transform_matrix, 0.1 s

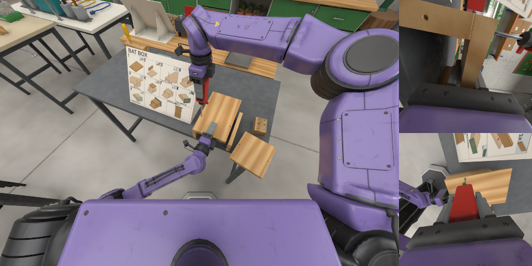R 530 -10 256, -2 -5 -100, 92 -39 0, 46. L 471 -69 79, 91 -42 0, 0 0 100, 22. Base. Head 0 60. Camera 117 0 636, 50 0 -87, 0 -100 0
right matrix: 0.392 0.920 -0.023 0.530 0.919 -0.393 -0.046 -0.010 -0.051 -0.003 -0.999 0.256; gripper: 0.046
left matrix: 0.416 -0.003 0.909 0.471 0.909 -0.002 -0.416 -0.069 0.003 1.000 0.002 0.079; gripper: 0.022
base: 0.000 0.000 0.000
head: -0.001 1.052

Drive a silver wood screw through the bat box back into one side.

right matrix: 0.392 0.920 -0.024 0.530 0.918 -0.393 -0.045 -0.010 -0.051 -0.004 -0.999 0.257; gripper: 0.036
left matrix: 0.416 -0.013 0.909 0.472 0.909 0.011 -0.416 -0.069 -0.004 1.000 0.017 0.079; gripper: 0.000
